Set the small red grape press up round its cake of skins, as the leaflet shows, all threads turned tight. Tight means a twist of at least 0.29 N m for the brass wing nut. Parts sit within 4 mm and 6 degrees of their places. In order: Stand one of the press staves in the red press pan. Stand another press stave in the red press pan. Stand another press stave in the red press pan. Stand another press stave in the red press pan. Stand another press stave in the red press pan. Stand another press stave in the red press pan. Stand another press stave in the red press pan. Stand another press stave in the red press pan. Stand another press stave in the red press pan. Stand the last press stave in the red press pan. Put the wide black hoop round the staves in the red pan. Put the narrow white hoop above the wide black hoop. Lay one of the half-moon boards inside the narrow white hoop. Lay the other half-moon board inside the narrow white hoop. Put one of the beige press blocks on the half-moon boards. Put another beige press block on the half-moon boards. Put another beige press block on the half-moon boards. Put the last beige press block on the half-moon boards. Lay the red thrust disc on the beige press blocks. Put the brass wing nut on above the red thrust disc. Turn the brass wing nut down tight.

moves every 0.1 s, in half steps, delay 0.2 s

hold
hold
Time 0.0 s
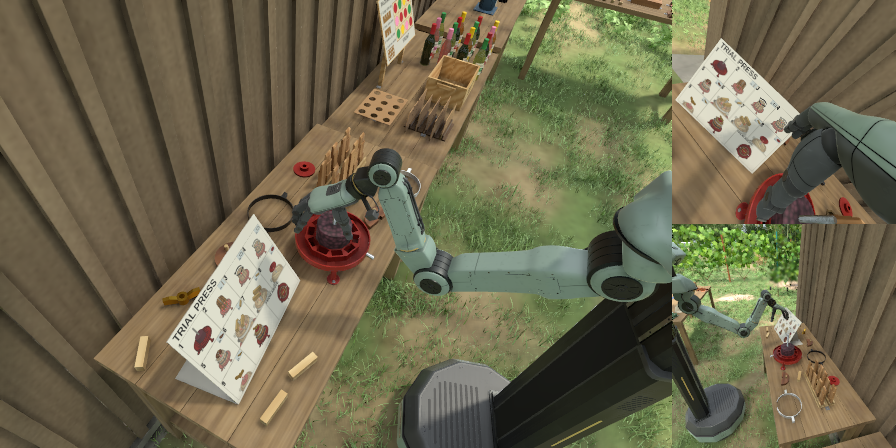C549 R512710425500600500401500515115t519487648i527625649m505626650r484626645e588722405

Ri501500500m501500500r500488501
Ri502500500m502500500r500451492
Ri503500500m502500500r502430465
Rm502500500r503440438
Rr504472444
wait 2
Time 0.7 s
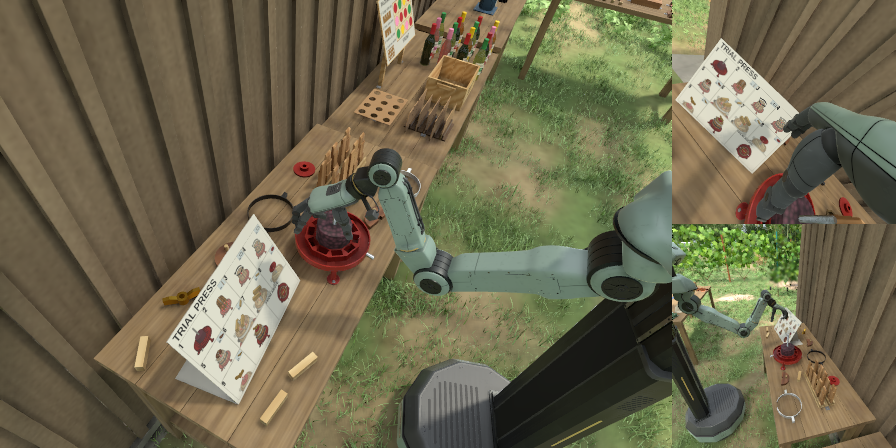C549 R512710425500600500401500515115t519487647i530625649m507626650r485554611e588722405

hold
R500496500
R500488500e500488500
R500476500e502476499
R500464500e502464499
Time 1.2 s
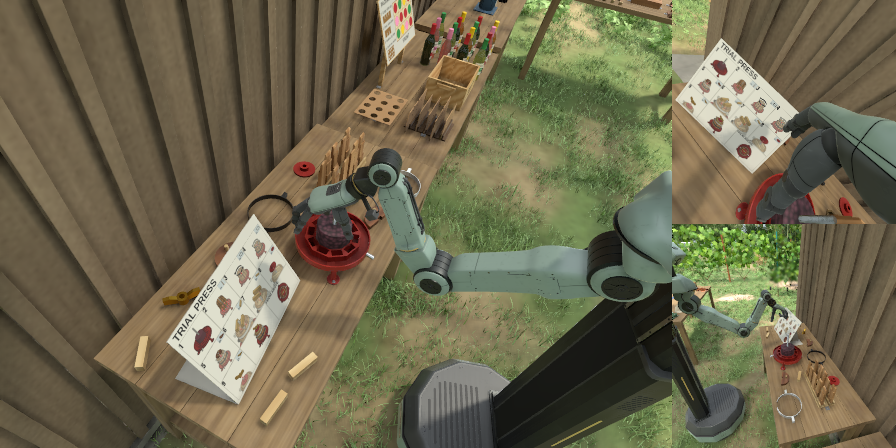C549 R512710425500600500401500515115t519487647i530625649m508626650r487549580e587722405

R502456499e500458500
R500448500e497452502
R500450500e497454502
R500456500e498458501
R500460500e500460500
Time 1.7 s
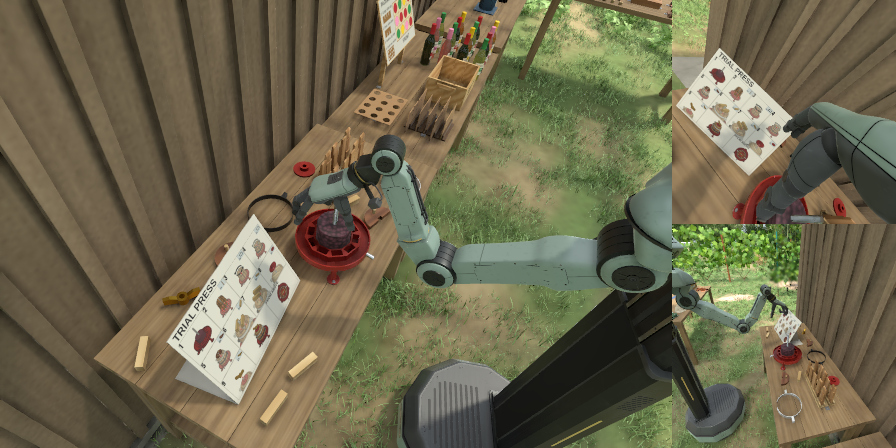C549 R512697425500600500401500515115t519487647i530625649m508626650r487549580e587709405

R500460500e500460500
R500460500e500460500
R500460500e500460500
R500462500e502462499
R500460500e500460500
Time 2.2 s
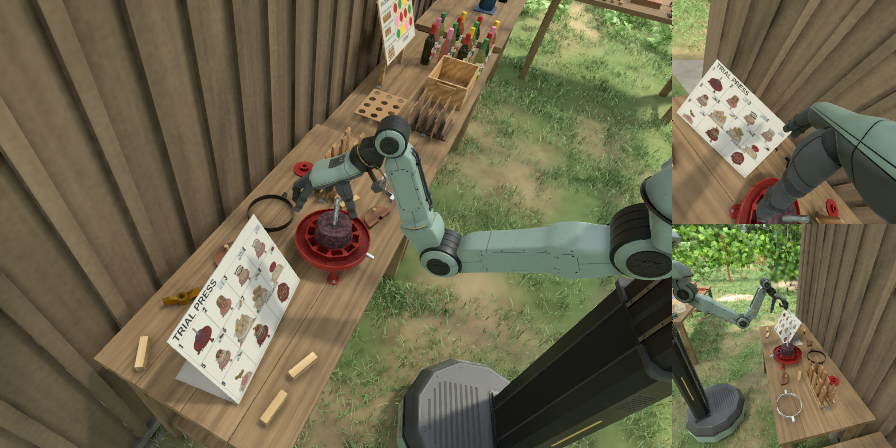C549 R512687425500600500401500515115t519487647i530625649m508626650r487549580e587700405

R500460500e500460500
R500460500e500462500
R500462500e500462500
R500462500e500462500
R500464500e502464499
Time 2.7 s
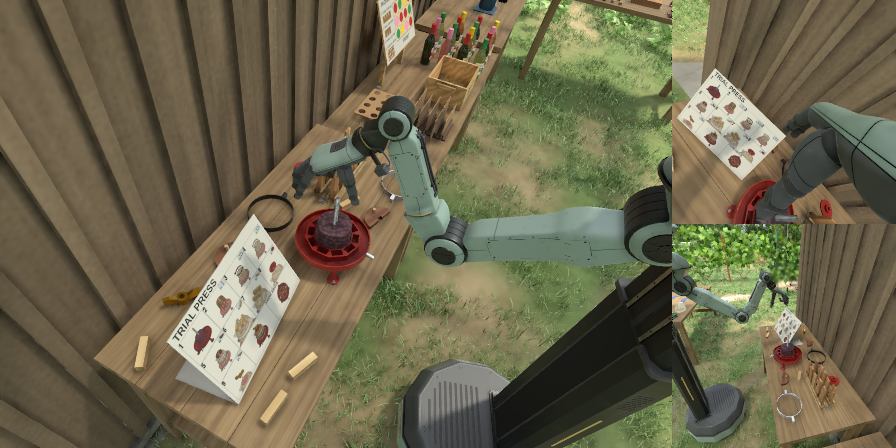C549 R512676425500600500401500515115t519487647i530625649m508626650r487549580e587689405

R502466499e503464498
R502472499e505468497
R500482500e503480498
hold
hold
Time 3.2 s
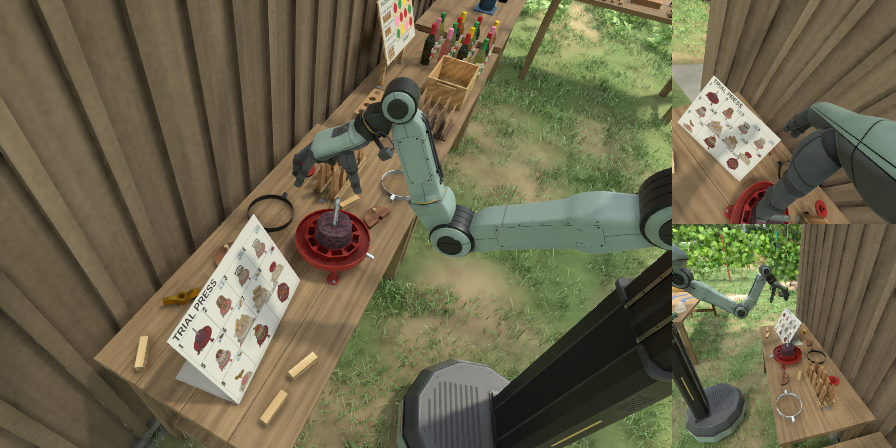C549 R512666425500600500401500515115t519487647i530625649m508626650r487549580e587679405

hold
hold
hold
B499500499
B497500495
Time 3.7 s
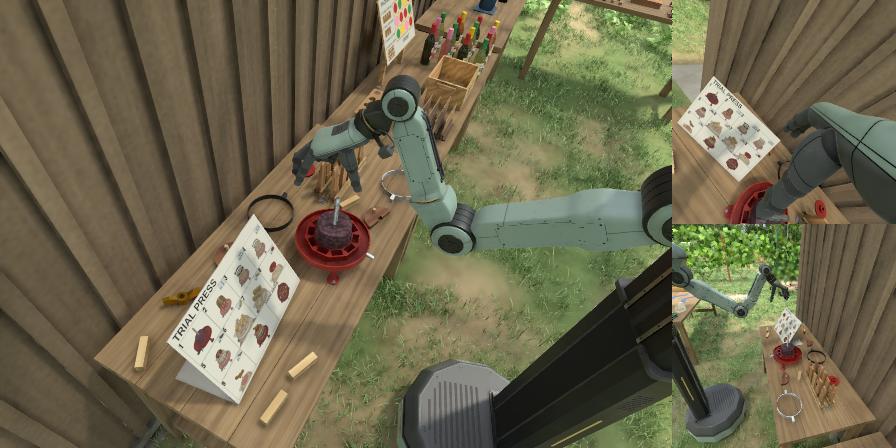C549 R512665425500600500401500515115t519487647i530625649m508626650r487549580e588678405

B493500489
B488500482
B483500475
B478501468
R504498502 B474501461
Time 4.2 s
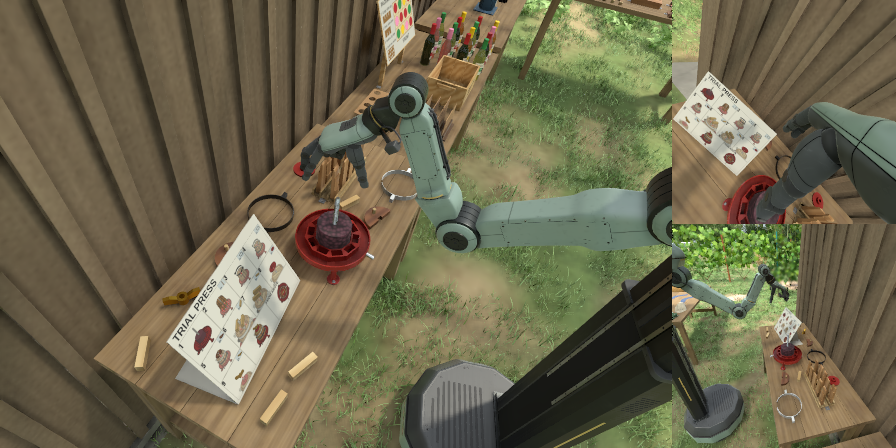C549 R518666431500600500402500519115t519487647i530625649m508626650r487549580e592678407

R504498502 B471501457
B467501453
B464502448
B461502443
R504498501 B459502441
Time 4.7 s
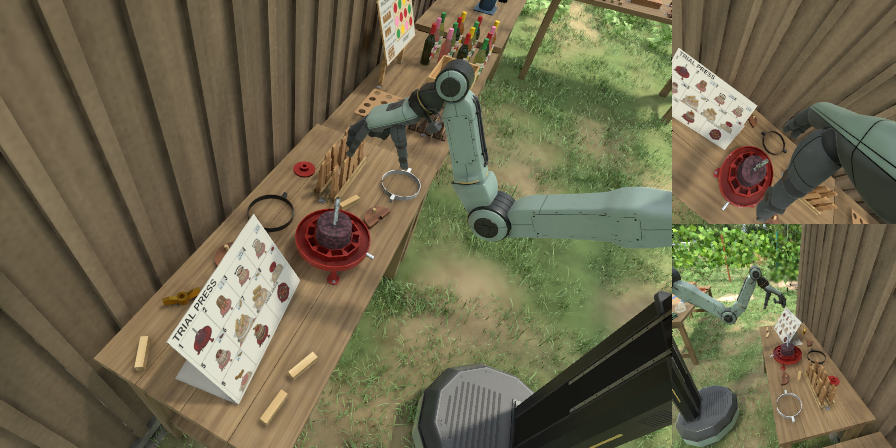C549 R546666454500600500406500535115t519487647i530625649m508626650r487549580e614678417

B457503438
B456503435
B455503436
B455503435
B455503434
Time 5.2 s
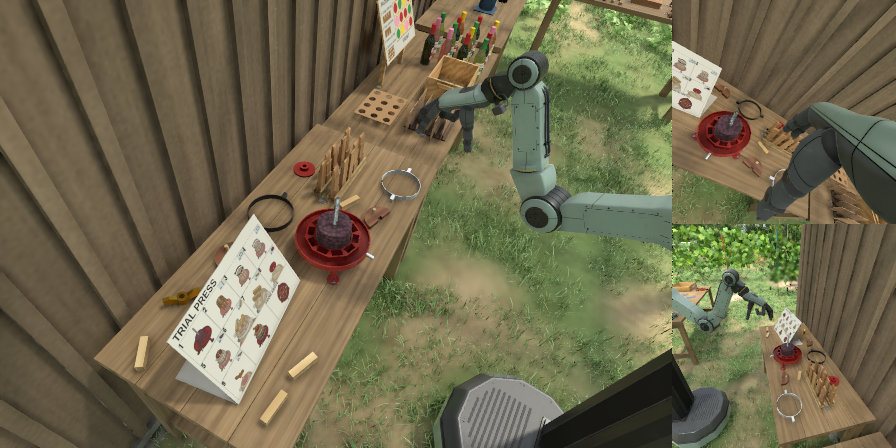C549 R600665480500600500419500559115t519487647i530625649m508626650r487549580e658678427

B455503436
B456503438
B458503440
B461503443
B463502447
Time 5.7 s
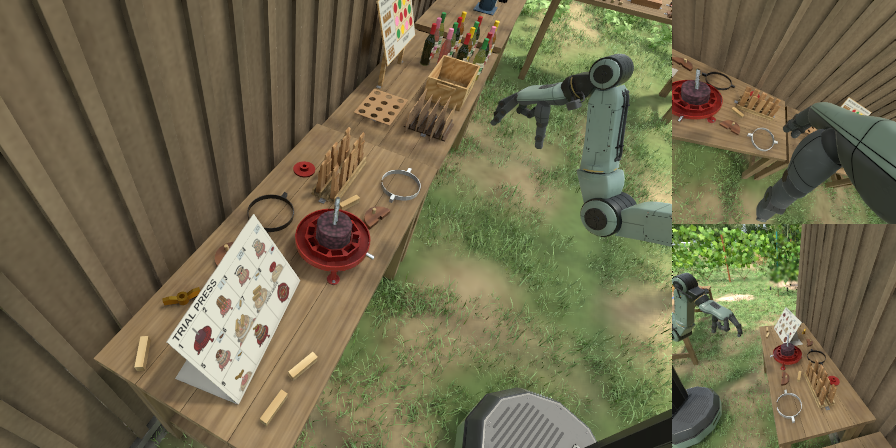C549 R650665489500600500434500576115t519487647i530625649m508626650r487549580e690678425

R496500499 B466502451
B469502455
B473502461
B476501468
R496502502 B481501473
